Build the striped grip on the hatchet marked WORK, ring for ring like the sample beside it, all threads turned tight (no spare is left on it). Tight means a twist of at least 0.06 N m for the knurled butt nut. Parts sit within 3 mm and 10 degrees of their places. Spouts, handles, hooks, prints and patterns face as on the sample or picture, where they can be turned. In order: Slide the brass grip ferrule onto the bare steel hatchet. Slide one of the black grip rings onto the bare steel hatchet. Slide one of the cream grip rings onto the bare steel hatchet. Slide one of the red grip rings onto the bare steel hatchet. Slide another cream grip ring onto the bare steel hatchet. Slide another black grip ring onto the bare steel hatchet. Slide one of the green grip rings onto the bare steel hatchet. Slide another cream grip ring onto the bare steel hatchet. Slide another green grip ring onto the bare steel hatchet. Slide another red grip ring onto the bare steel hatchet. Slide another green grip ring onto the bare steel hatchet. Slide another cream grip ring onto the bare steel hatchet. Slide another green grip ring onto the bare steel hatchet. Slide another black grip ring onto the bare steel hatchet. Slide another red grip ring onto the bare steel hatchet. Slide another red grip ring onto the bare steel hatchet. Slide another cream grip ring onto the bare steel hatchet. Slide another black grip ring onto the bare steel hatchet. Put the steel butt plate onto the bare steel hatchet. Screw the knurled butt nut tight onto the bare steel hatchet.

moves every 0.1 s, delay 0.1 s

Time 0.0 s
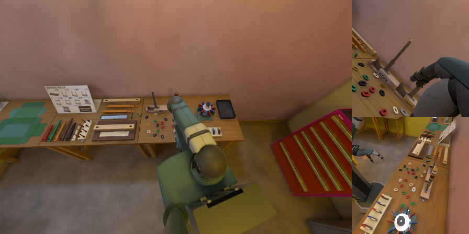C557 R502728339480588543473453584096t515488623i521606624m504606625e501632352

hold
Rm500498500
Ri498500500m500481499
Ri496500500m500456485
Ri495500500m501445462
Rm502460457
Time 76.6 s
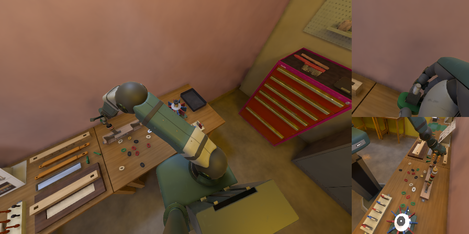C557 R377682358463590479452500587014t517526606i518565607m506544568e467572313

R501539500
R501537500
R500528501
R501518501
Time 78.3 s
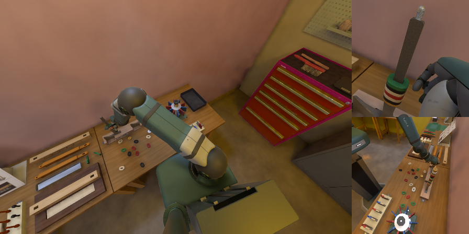C557 R389701355467592481449500586028t516517607i516577607m506543572e464581316

R512527450506482492500
R510529449507481492500
R510529449507480492500m500500501
R509529449507479493500
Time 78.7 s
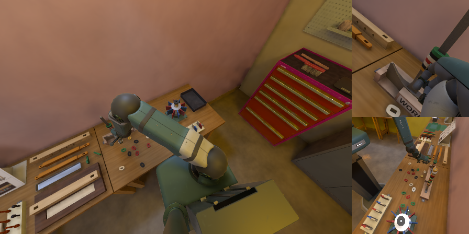C557 R395712334483597483428499569030t516516607i516578607m506544574e461582310

R509530448508478494500
R509530448508478495500
R510530448509477496500
R510529449509477496500
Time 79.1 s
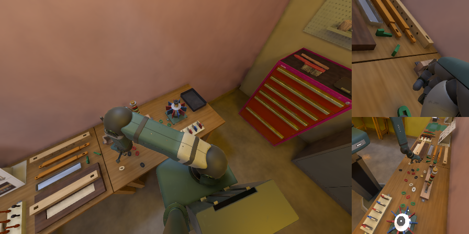C557 R399724316495599491411500546030t516516607i516578607m506544574e454588301

R509528450509477497500
R508526454508479498500
R506520463506483499500
R504514474504488500500
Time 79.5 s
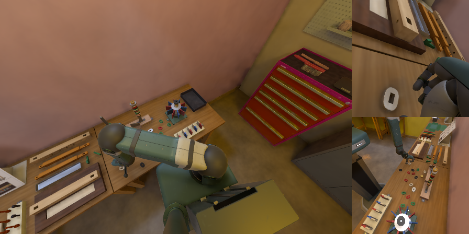C557 R403737294501600505401500512030t516516607i516578607m506544574e449597290

R503508485502494500500
hold
R500500499500500500500
hold
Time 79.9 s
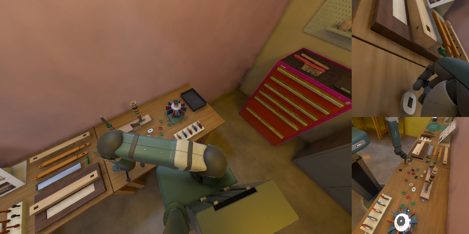C557 R404740289500600508400500504030t516516607i516578607m506544574e447600286

R499500500
R495503505500501500500
R491506509500502500500
R492508508
R495509504t501504499i501495500
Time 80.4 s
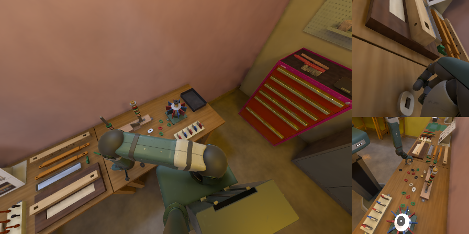C557 R402741291501600508400500505030t516516607i516578607m506544574e447602287

R498509502t501505499
R500508501t501505500i500495500
Rt500504500i500495500
Ri500495500
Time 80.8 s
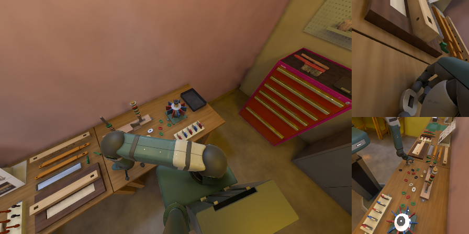C557 R400745292500600508400500506022t517521606i517573607m506544574e447606287

Rt500498500i500499500
Rt500499499i500499499m500500498
Rm500500497
Rt500503500i500498500m500500497
Rm500500497
Rm500500497
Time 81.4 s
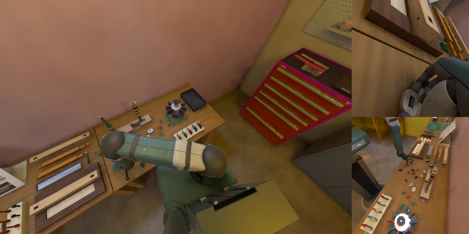C557 R401745292500600508400500506022t516520606i517571607m506544572e447606288

Ri500498500
hold
Rm500500499
hold
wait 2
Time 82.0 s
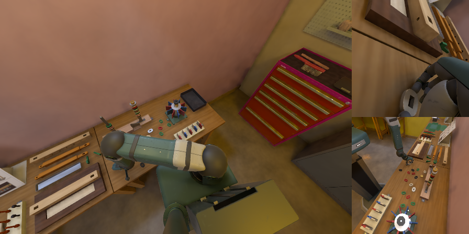C557 R400745292500600508400500506021t516521607i517571608m506544568e447606288

R500500500504495500500
R500500500508489500500
R500500499512484501500
R500500499515481502500
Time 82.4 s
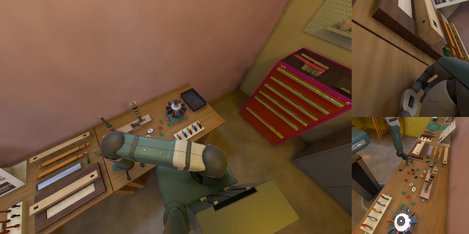C557 R400745293499599516400500495021t516521607i517571608m506544568e447606287

R500500499516480503500
R500500499516480504500
R500500499517481506500
R501500499517482507500
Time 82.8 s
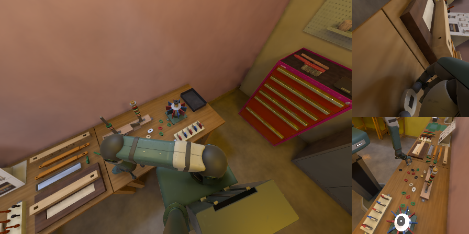C557 R400744293487592536406500466021t516521607i517571608m506544568e447607285

R501500500517483508500
R501500500517485510500
R501500499515488510500
R501501499512491508500
